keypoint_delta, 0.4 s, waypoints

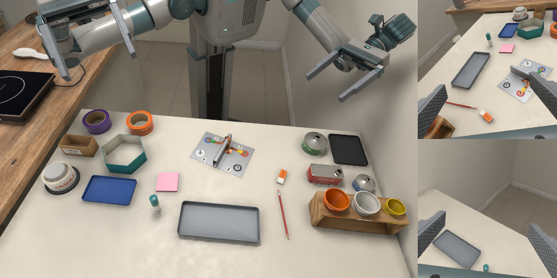R -224 297 452, 41 50 -76, -91 12 -41, 128. L 357 485 615, -77 48 -42, -41 13 90, 128. Camera 813, 0 77 64, 100 0 0

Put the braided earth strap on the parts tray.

R500454500 L500455500
